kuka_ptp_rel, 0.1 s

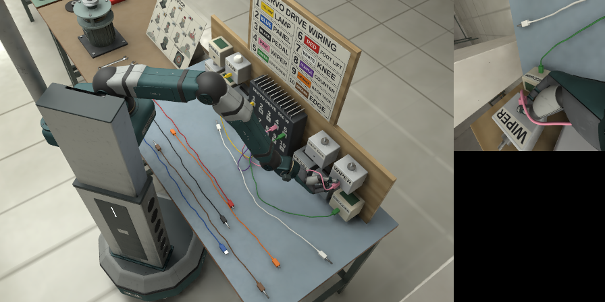R joints 88 72 79 -42 169, 73 -772 984, 15 -94 30, -15 -32 -94, 3, tips 20 33 125, 16 57 126, 6 45 62. Torso joints 766. Base. Camera -734 -623 2158, 57 17 -80, 29 -96 0

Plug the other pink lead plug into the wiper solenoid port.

PTP_REL {A1 0.55, A2 -0.49, A3 1.27, A4 -0.80, A5 -0.15}
GRIP(0.0)
SET_thumb({thumb_x -0.3, thumb_y -1.0, thumb_z 0.0})
SET_index({index_x -0.3, index_y 1.2, index_z 1.1})
SET_base({forward 0.1, left 0.0, turn_left 0.07})
